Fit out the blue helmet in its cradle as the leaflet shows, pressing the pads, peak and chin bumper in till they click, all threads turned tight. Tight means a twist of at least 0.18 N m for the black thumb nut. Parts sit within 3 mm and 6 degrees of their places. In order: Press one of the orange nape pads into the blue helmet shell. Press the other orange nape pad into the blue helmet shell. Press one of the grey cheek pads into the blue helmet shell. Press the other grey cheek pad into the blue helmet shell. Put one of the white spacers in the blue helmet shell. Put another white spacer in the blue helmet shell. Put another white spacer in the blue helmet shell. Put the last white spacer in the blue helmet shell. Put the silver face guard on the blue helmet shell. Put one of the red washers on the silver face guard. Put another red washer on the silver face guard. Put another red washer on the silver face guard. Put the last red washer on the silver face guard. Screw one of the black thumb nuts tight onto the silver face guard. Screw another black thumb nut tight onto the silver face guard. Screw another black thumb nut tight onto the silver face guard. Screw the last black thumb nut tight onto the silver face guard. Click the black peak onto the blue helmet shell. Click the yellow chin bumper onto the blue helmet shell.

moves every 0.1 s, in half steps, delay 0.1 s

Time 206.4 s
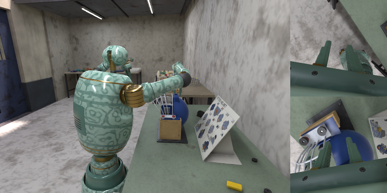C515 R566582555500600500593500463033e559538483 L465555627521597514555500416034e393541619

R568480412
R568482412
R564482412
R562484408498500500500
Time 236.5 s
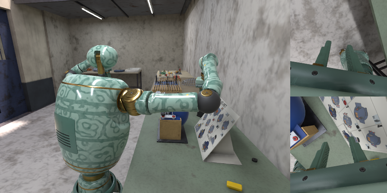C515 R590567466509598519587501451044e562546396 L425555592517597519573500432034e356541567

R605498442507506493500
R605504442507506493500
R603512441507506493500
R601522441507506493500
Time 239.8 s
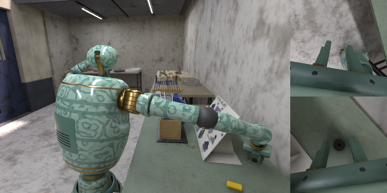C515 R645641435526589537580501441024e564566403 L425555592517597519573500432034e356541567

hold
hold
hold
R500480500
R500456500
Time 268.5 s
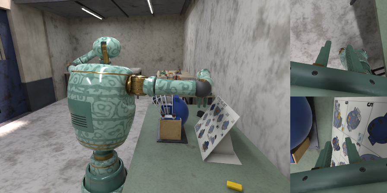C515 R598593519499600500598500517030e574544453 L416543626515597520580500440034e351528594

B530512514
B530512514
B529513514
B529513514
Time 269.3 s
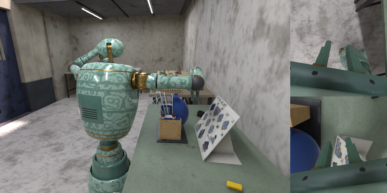C515 R597593556499600500597501525030e578544486 L408543649513597522585500447034e346528611

B525510511
B523510511
B522509510
B520508509
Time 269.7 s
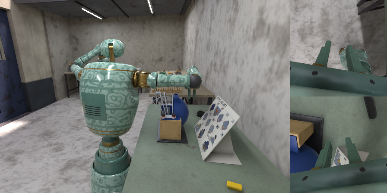C515 R596593573499600500596501528030e579544502 L403543660512597522586500449034e343528619

B519507509
B517507508
B515506507
B512505506
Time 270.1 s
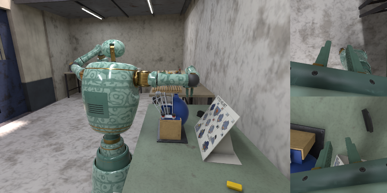C515 R595593585499600500595501531030e580544515 L400543667512597522588500452034e341528625

B510505505
B508504504
B506503503
B504501502
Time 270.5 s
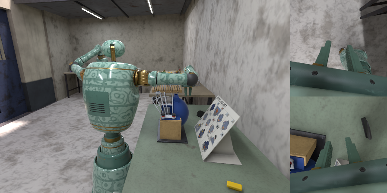C515 R594593592499600500595501532030e580544522 L398543671512597522588500453034e339528629

hold
hold
hold
hold
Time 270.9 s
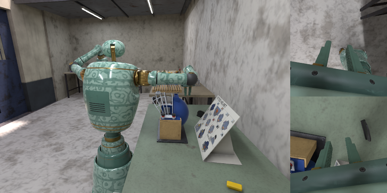C515 R594593594499600500595501532030e580544523 L397543672511597522588500453034e339528629

hold
hold
R512508497500498500500
R528518496500496500500
R551532491500494500500
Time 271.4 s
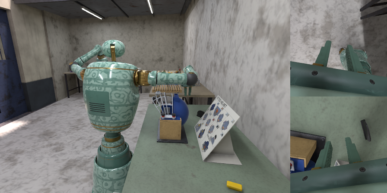C515 R594593594499600500594500533030e580544523 L397543672512597523588500453034e339528629

R569540490500492500500
R581548487500492500500
R581550487500492498500
R581554487500492498500
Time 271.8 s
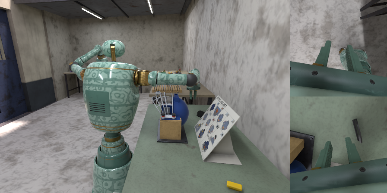C515 R607601592499600500593501537030e580546525 L397543672512597523588500453034e339528629

R577558487500490498500
R561564489502488498500
R543566492502488498500
R524556496500490498500
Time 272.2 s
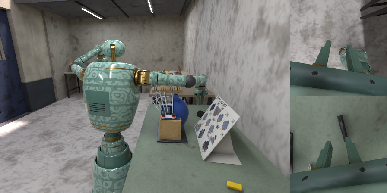C515 R623613589499600500590501544030e579550532 L397543672512597523588500453034e339528629

R508538499
R500518502
hold
R500500500
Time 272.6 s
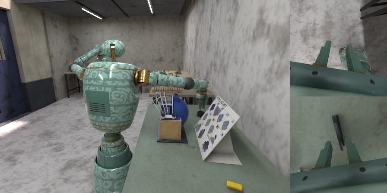C515 R626622589500600500588501548030e578554536 L397543672511597523588500453034e339528629

hold
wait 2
R502514496
R503532494
R502548496
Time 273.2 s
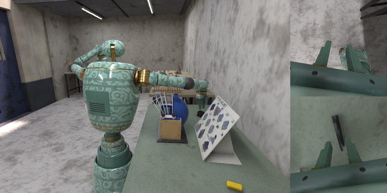C515 R626623589500600500588500548030e578554536 L397543672512597523588500453034e339528629

R500552498
R500550500
R500544500
R500536500
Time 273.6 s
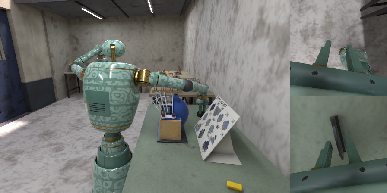C515 R626633588500600500588500548030e577559539 L397543672511597522588500453034e339528629

R500522500
R500510500
hold
hold
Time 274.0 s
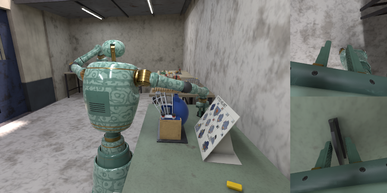C515 R626639588500600500588500548030e576562541 L397543672511597523588500453034e339528629

R500500500500500500470
hold
hold
hold
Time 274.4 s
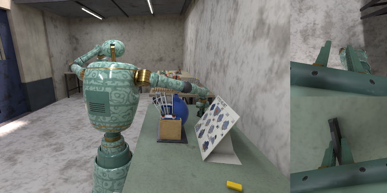C515 R626639588500600500588500548004e576562541 L397543672511597523588500453034e339528629

hold
hold
R500480500
R496456502
R481432512
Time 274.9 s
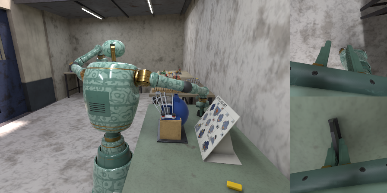C515 R626636588500600500588500548004e576561541 L397543672511597522588500453034e339528629

R460420524500502500500
R441424537
R426438549500504502500
R417450558500504502500
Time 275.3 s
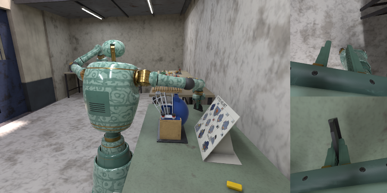C515 R615620596500600500589500546004e579553534 L397543672511597523588500453034e339528629

R413456560
R411462562500502500500
R413466564
R417468564500502502500
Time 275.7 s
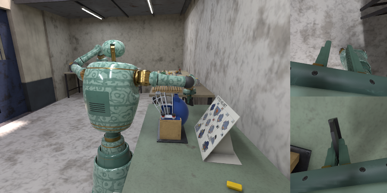C515 R597612609501600500589499545004e578551538 L397543672511597523588500453034e339528629

R423470557
R442476543
R462482527
R483490512
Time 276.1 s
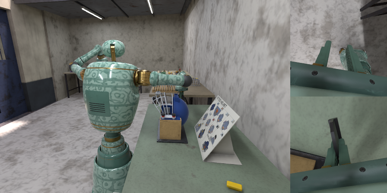C515 R584607618500600500590500544004e577551546 L397543672511597523588500453034e339528629

hold
R500500500
R500500500
B500500499
B496499492
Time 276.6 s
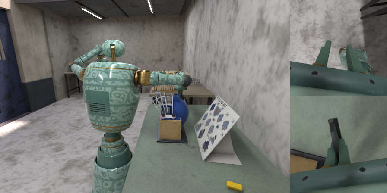C515 R584606618500600500590500544004e577551546 L397543672512597522588500453034e339528629

B489498480
B481497465
B474496450
B468495439
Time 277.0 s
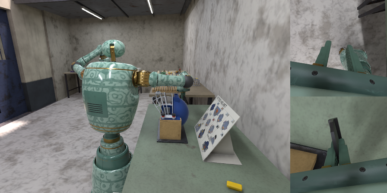C515 R588606603500600500593500538004e577551535 L406543670513597521585500447034e343528630

B464494431
B461494426
B460494425
B461495427
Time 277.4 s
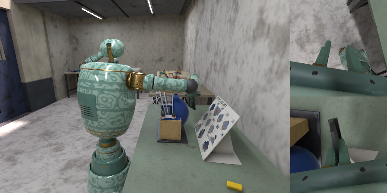C515 R596606555499600500598500518004e571551493 L432542658517597519572500431034e361528633

B463495430
B468495438
B473495449
B480496462
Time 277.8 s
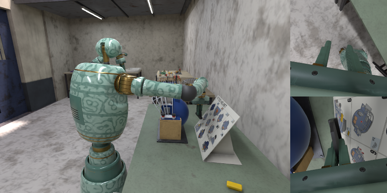C515 R594606510500600501600500499004e557551453 L452542642520597515558500418034e379528631

B488498477
hold
hold
hold
